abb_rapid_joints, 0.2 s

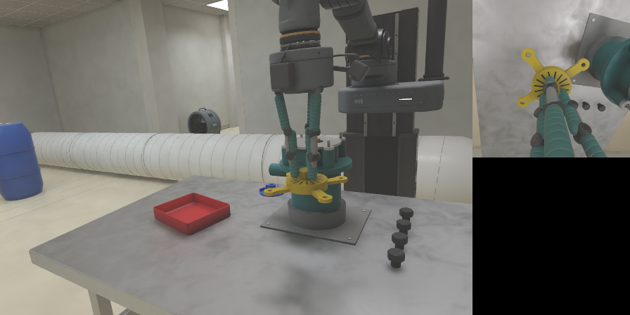R joints -5 6 57 52 -25 86 10, 703 -1 945, -2 0 -100, -59 -81 1, 22. Torso joints 777. Camera 1204 192 1104, -81 -54 -23, -54 84 -9
MoveAbsJ [-4.9,6.4,56.6,52.3,-25.0,85.6,9.5], vmax, fine, tool0;
g_MoveTo 22.3;
Set_torso [776.9];

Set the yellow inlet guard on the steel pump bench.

MoveAbsJ [-6.0,8.0,59.9,56.2,-21.4,75.8,12.7], vmax, fine, tool0;
g_MoveTo 14.3;
